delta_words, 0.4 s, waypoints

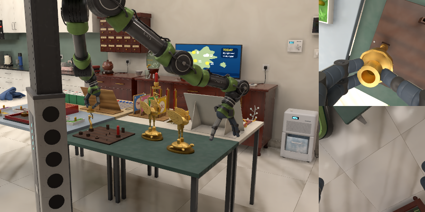R 305 446 1425, 0 100 0, 88 0 47, 126, tips 0 -75 146, 12 74 147, -12 74 147. L -470 465 2149, -25 96 9, 92 26 -30, 20, tips 0 18 143, 12 -19 146, -12 -19 146. Base. Camera 1377, 0 21 98, 100 -1 0

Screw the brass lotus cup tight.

R right 0 tipaway 0 L left 1 up 1 near 1 cw 59 close 15t500479490i500518493m500520492 B500500500
